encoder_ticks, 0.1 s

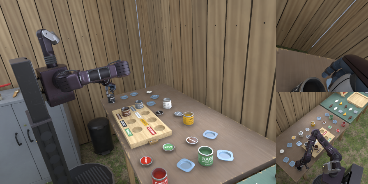R joints 97 34 -110 135 45 -64 81, 392 5 890, 0 1 -100, 83 56 0, 45, tips 13 0 105, 13 78 106, 5 37 62, -8 34 56, -18 33 50. Torso joints 604. Base. Camera -158 -1182 1374, 52 77 -36, 79 -59 -12
3153,2432,802,3588,2559,1316,2974,45,13,0,105,13,78,106,5,37,62,-8,34,56,-18,33,50,604,0,0,2048

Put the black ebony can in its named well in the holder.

3119,2429,790,3582,2516,1315,2981,39,13,4,105,13,74,106,5,37,62,-8,34,56,-17,33,49,604,0,0,2048
